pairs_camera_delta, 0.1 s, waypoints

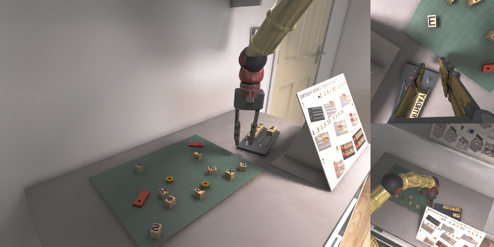R 212 54 796, 1 91 41, -98 -7 18, 34. Base. Camera 445, -1 -91 -40

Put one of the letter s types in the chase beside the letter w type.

position x=-108 y=+44 z=-95 rotation rx=-0.3 ry=-15.4 rz=-6.7 | base forward=+1 left=+0 turn_left=+0.0
